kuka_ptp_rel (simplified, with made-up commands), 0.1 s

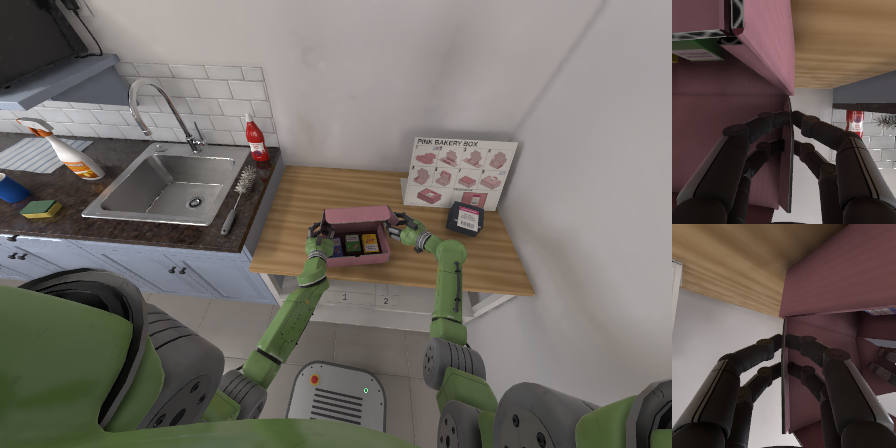R joints 9 -3 34 59 82 -66 -159, 658 -100 928, 67 65 -36, -73 66 -19, 0, tips 18 -5 146, 18 7 146, -18 8 146, -18 -4 145. L joints -16 -28 34 84 -44 -32 -26, 584 145 922, 95 10 -29, -11 99 0, 0, tips 18 13 144, 18 0 143, -18 -4 144, -18 8 145. Torso joints 761. Base. Camera 106 13 1600, 60 10 -80, 17 -99 0

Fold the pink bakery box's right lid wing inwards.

R: PTP_REL {A1 -0.02, A2 -0.01, A3 -0.04, A4 0.01, A5 0.02, A6 0.04, A7 -0.06}
